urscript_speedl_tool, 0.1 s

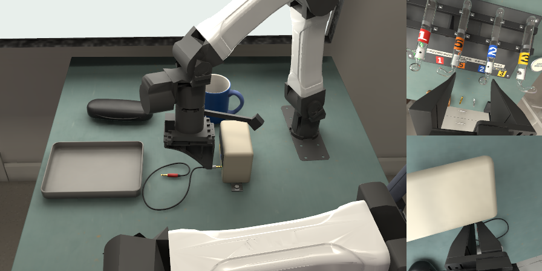R 32 719 722, -2 99 -15, 4 -15 -99, 6. L -11 629 245, -2 100 4, 5 4 -100, 75. Camera 1516, 2 66 75, 100 -3 0

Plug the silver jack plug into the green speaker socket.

speedl(in_tool([0.007, 0.000, -0.001, 0.00, 0.00, 0.00]), a=5) # right
rq_move(255) # right
speedl(in_tool([0.000, 0.000, 0.000, 0.00, 0.00, 0.00]), a=5) # left
rq_move(0) # left
